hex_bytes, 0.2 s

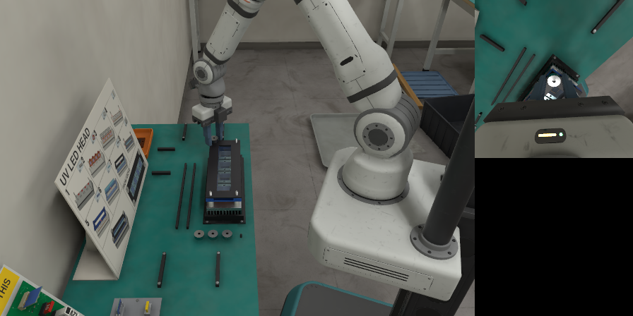R -75 704 1006, 1 100 0, 72 0 70, 32. Base. Camera 1600, 0 61 79, 100 1 0

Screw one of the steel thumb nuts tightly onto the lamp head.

8057FF8038007FF883FFF800800800
